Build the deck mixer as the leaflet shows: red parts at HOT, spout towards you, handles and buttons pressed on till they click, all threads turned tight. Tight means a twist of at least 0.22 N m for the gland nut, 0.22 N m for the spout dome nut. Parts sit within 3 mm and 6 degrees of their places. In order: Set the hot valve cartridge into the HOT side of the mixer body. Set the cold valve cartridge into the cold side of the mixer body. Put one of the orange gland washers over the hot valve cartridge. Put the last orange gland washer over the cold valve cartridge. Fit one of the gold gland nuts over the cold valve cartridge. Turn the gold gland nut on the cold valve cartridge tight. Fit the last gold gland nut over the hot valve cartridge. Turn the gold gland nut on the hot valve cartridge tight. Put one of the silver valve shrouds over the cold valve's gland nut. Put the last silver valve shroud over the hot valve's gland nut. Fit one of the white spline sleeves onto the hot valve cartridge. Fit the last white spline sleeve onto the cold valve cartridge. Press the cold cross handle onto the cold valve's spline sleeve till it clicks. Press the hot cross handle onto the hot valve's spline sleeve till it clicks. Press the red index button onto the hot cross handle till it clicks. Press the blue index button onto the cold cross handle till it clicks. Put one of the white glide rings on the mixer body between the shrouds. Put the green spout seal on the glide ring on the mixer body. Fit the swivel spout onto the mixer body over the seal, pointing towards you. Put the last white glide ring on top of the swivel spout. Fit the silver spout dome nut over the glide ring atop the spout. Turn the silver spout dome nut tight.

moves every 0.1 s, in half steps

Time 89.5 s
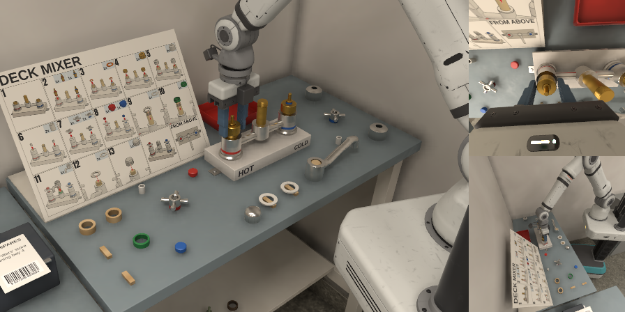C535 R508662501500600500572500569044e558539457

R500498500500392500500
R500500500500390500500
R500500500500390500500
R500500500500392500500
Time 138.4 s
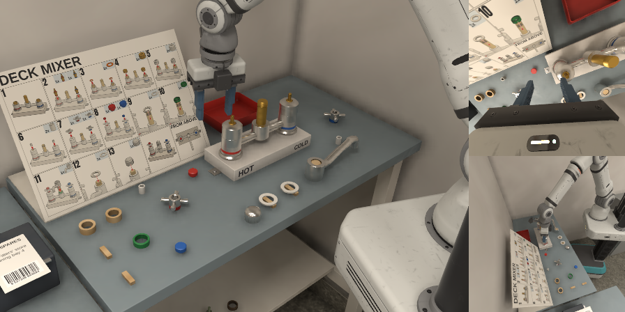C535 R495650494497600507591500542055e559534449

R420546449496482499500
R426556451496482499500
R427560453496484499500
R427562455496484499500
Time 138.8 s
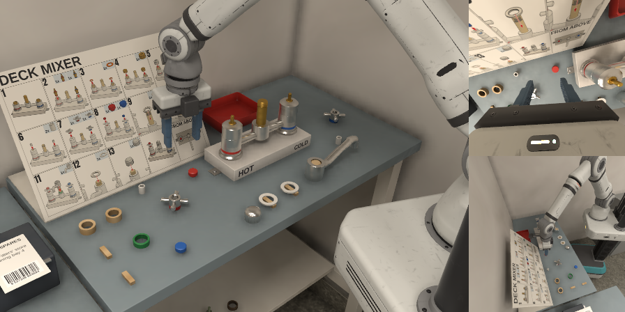C535 R481660485498600504586499551055e546544448

R429560456496482499500
R430558456496482499500
R434556459496484499500
R445550464496486499500
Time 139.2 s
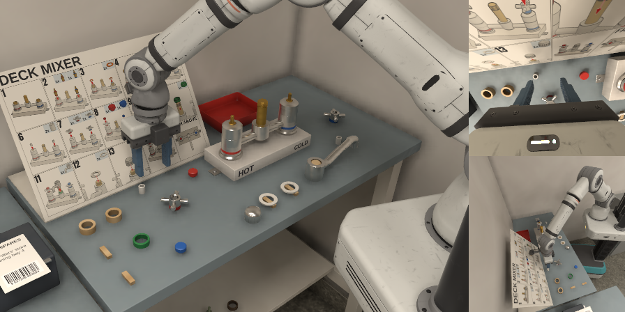C535 R464674475499600501578500563055e534556446

R455538473496490499500
R475520484498494500500
hold
hold
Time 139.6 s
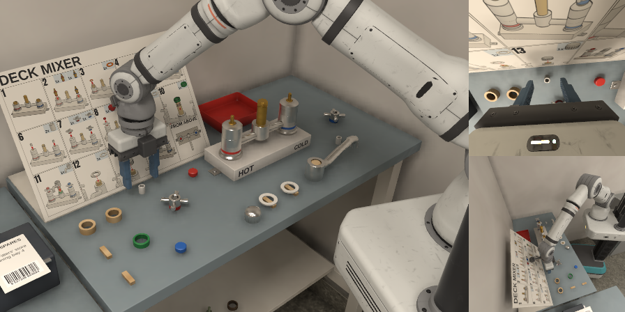C535 R460678472500600500575500566055e529563445

hold
R500516500500500500475
R500528500
R502532500
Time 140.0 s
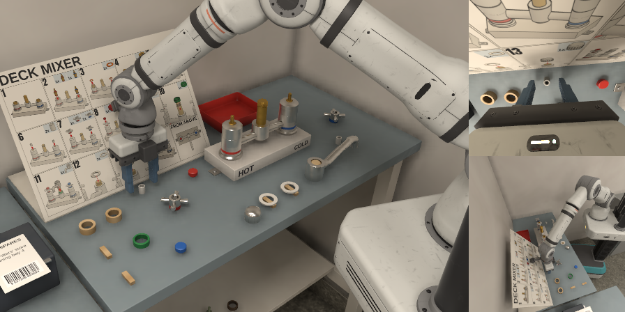C535 R460681472500600500575500566048e528565445

R502524500
R502514500
hold
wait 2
R500500500500500500480
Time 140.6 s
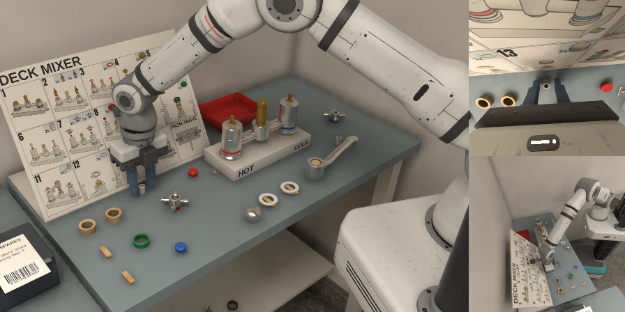C535 R460684472500600500575500566030e527567446

hold
hold
hold
hold
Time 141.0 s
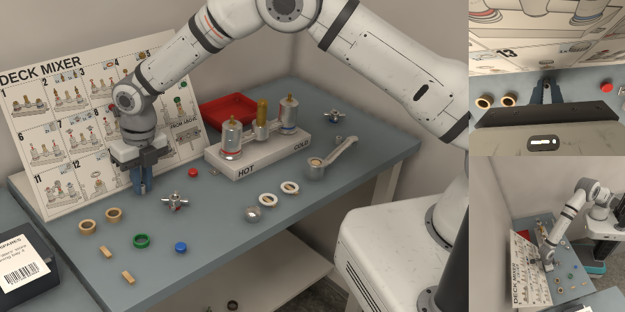C535 R460684472500600500575500566013e527567446

hold
hold
R500498500500500500496
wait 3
R505482503
R515462508
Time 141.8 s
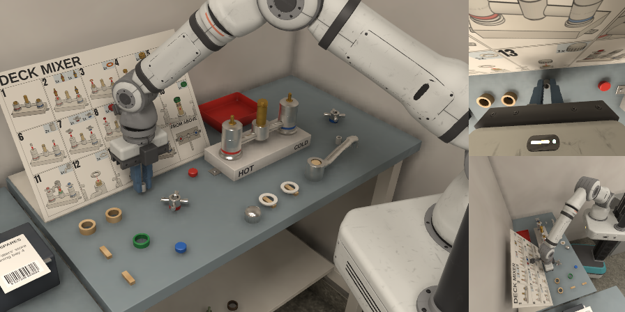C535 R461682473500600500575500566013e528566446

R534448521
R552442531
R566436541
R575432545
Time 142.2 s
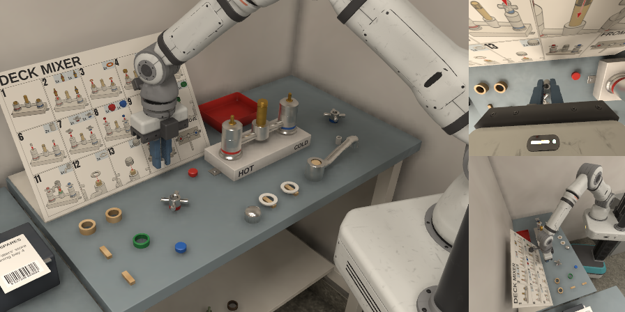C535 R472669480500600500575500566013e536554447

R579430548
R577430548
R577428548
R579430546
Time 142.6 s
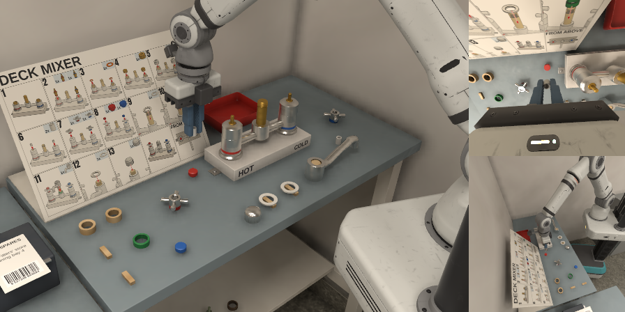C535 R487656488500600500575500566013e550541450

R581436549
R579450548
R571476544
R559498537
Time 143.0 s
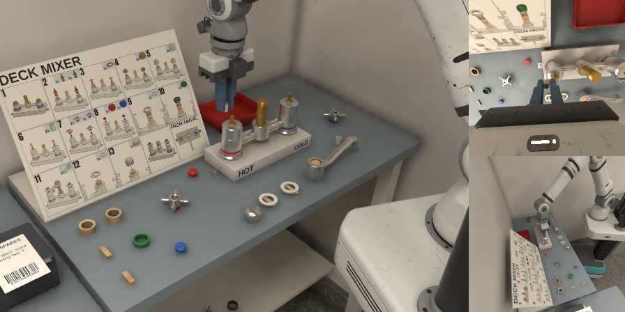C535 R503646498500600500575500566013e562533451

R534510523
R511510507
R500508498
hold
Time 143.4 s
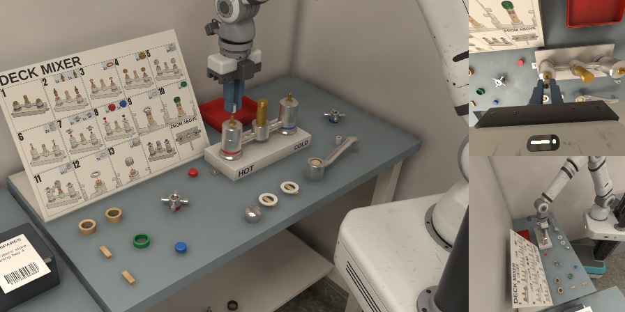C535 R507648501500600500575500566013e564533453

R500500500
hold
R500500500
R500506500
R500514500
R500516500
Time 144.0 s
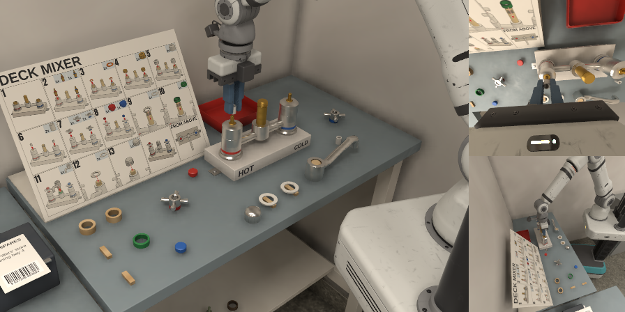C535 R507649501500600500575500566013e563534453

R500516500
R500518500
R500524500
R500520500
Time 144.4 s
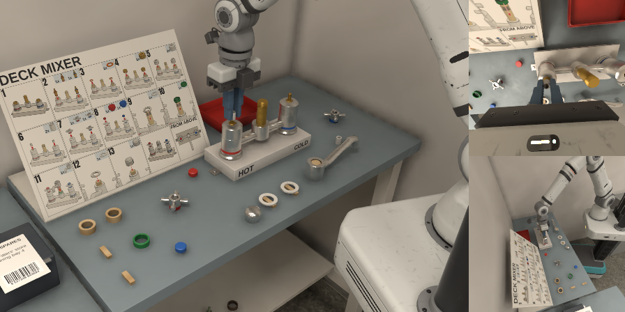C535 R507654501500600500575500566013e561535455

R500512498
R500504498
hold
hold
R500502500500500500510
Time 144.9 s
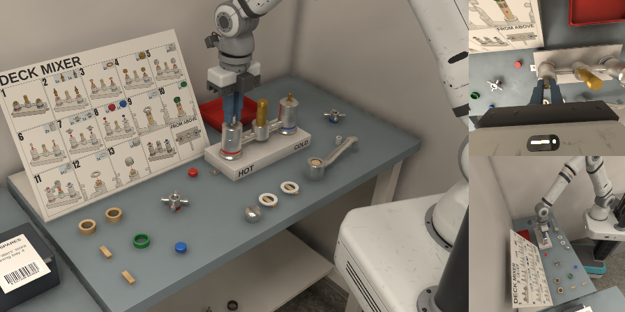C535 R507655501500600500575500566013e561536455

R500502500500500500509
hold
R500498500
hold
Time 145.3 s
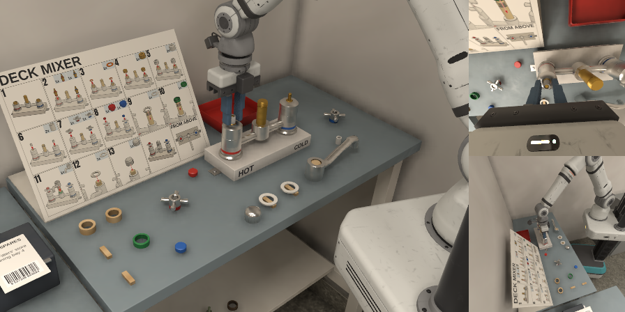C535 R507655501500600500575500566022e561536455

hold
hold
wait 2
R504476501500500500508
R511454505
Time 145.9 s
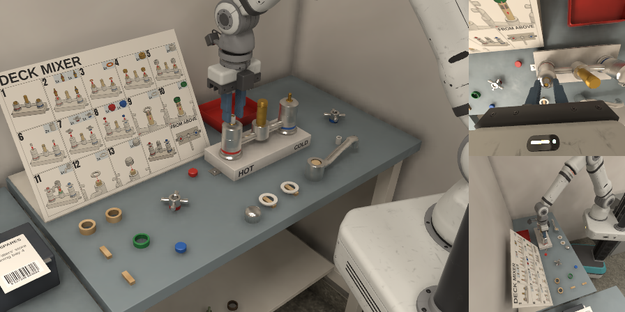C535 R507654501500600500575500566024e562535455

R541454516
R571472530
R589488538
R595496542
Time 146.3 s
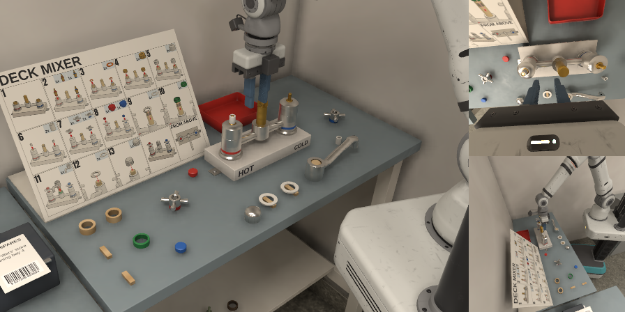C535 R520647506500600500575500566030e570530454

R595506540
R595516540
R590536537
R584552535
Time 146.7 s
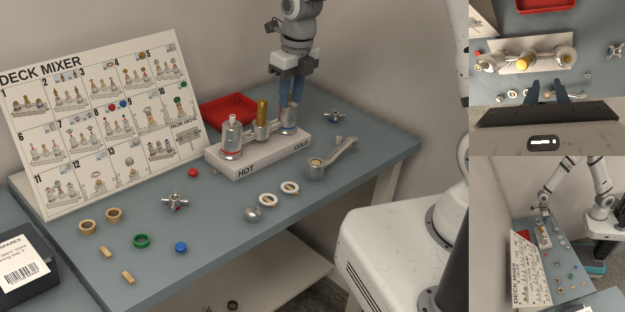C535 R542652515500600500575500566030e579529458

R580560534
R578560534
R578560534
R578560534
